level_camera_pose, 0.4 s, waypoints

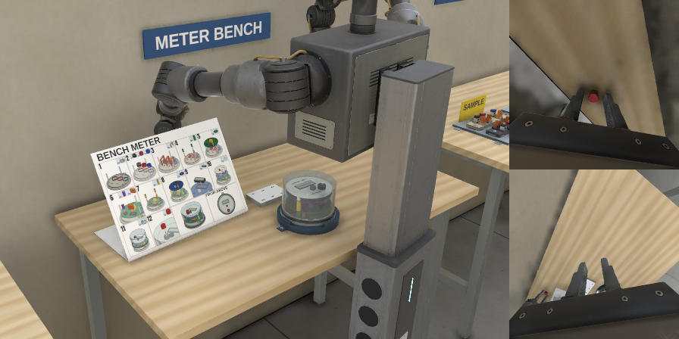R 220 576 1929, 0 100 -1, 99 0 -14, 26. L -228 876 1683, 17 99 -1, 4 0 100, 36. Base. Camera 893, 0 43 90, 100 -1 0
R555644732500600499599500486026 L443719671517599499504500600036 B500500500

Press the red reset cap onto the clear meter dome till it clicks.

L443719671517598500504499600000
